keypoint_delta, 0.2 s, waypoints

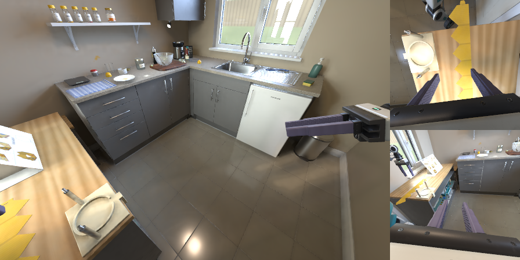R 274 234 288, -82 45 36, 50 24 83, 42. L -546 378 87, 1 100 1, -61 1 -79, 92. Base. Camera 584, 0 64 77, 100 0 0

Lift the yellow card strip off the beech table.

R519508500488461512490488499 L475540471494499501502501495 B500500500
